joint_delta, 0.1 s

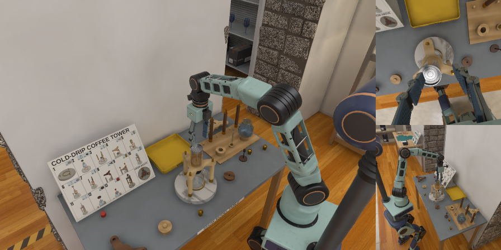R joints -36 23 -55 96 20 71 -9, 494 -60 1068, 1 -1 -100, -26 -97 0, 67. Torso joints 331. Base. Camera 62 721 1846, 42 -66 -62, -85 -53 -1

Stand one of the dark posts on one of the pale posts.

R551510481489516492460497 B500500500
